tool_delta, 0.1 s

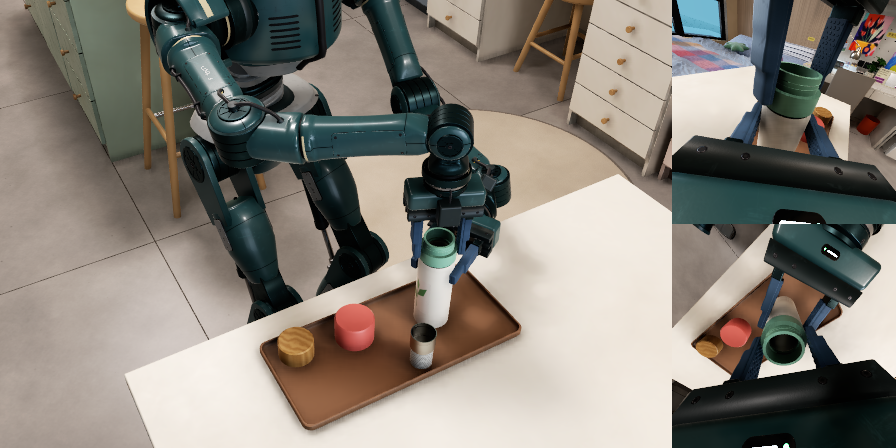R 151 767 829, 0 100 -1, 100 0 9, 58. L 150 812 830, -54 12 -83, -84 0 55, 57. Camera 1754, -1 66 76, 100 1 0

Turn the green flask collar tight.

R502501500499501561495 L500500501500500500490
